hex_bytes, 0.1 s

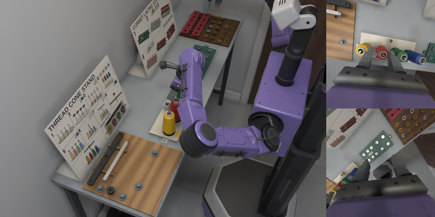R 225 820 1367, -11 99 14, 79 0 61, 64. L 37 947 928, -31 94 14, 38 -1 92, 45. Base. Camera 1131, 0 75 66, 100 0 0

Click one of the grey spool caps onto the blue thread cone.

8008008008008008005167FB6DE8287ED7937FE8F6800800800
